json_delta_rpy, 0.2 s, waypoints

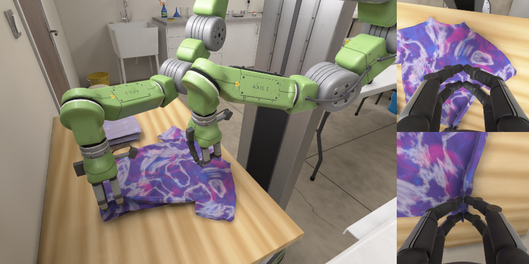R 562 -43 48, 3 15 -99, 21 96 15, 0, tips 19 -6 148, 18 9 148, -18 9 148, -18 -6 148. L 307 24 104, -13 -13 -98, 8 99 -14, 0, tips 18 7 145, 18 -7 146, -18 -7 146, -18 8 145. Base. Camera 623 379 518, -53 -63 -57, -77 64 1

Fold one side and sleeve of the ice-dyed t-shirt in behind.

{"right": {"position": {"x": 0.5, "y": 0.1, "z": -0.4}, "rotation": {"roll": -0.6, "pitch": 0.2, "yaw": -0.1}, "thumb": {"thumb_x": 0.0, "thumb_y": 30.4, "thumb_z": -19.4}, "index": {"index_x": 0.0, "index_y": -42.8, "index_z": -30.5}, "middle": {"middle_x": 0.0, "middle_y": -43.0, "middle_z": -30.5}, "ring": {"ring_x": 0.0, "ring_y": 40.8, "ring_z": -30.4}}, "left": {"position": {"x": 18.2, "y": 58.4, "z": -9.6}, "rotation": {"roll": 1.0, "pitch": -2.3, "yaw": -11.9}, "grip": 0.16, "thumb": {"thumb_x": 0.0, "thumb_y": 11.3, "thumb_z": 0.7}, "index": {"index_x": 0.0, "index_y": -11.0, "index_z": 0.5}, "middle": {"middle_x": 0.0, "middle_y": -11.6, "middle_z": 1.1}, "ring": {"ring_x": 0.0, "ring_y": 11.3, "ring_z": 1.0}}, "base": {"forward": 0.1, "left": -0.1, "turn_left": 0.0}}
